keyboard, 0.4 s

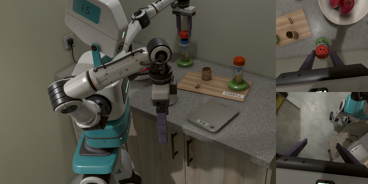R 17 693 867, 0 100 0, 9 0 100, 128. L 194 864 1929, 0 100 0, -79 0 62, 58. Base. Camera 1076, -5 54 84, 100 10 0

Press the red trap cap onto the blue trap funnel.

L> f9 w1 x8
